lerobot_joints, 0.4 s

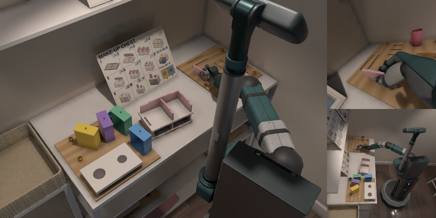R joints -48 81 52 -14 73, 584 647 825, -3 84 -54, 100 -3 -9, 4, tips 15 36 124, 21 55 125, 4 55 126. Torso joints 653. Base. Camera -611 -71 1980, 53 44 -73, 64 -77 0
{"j1.pos": -48.5, "j2.pos": 81.2, "j3.pos": 51.8, "j4.pos": -13.7, "j5.pos": 73.3, "grip.pos": 4, "thumb_x.pos": 15.4, "thumb_y.pos": 36.3, "thumb_z.pos": 123.9, "index_x.pos": 20.9, "index_y.pos": 54.6, "index_z.pos": 125.0, "middle_x.pos": 4.0, "middle_y.pos": 55.2, "middle_z.pos": 125.5, "t1.pos": 653.1, "forward.pos": 0.0, "left.pos": 0.0, "turn_left.pos": 0.0}

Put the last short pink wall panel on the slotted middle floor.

{"j1.pos": -48.5, "j2.pos": 78.6, "j3.pos": 54.4, "j4.pos": -13.7, "j5.pos": 73.3, "grip.pos": 0, "thumb_x.pos": 16.3, "thumb_y.pos": 51.2, "thumb_z.pos": 118.6, "index_x.pos": 20.3, "index_y.pos": 44.5, "index_z.pos": 121.0, "middle_x.pos": 4.0, "middle_y.pos": 49.2, "middle_z.pos": 122.5, "t1.pos": 653.1, "forward.pos": 0.0, "left.pos": 0.0, "turn_left.pos": 0.0}
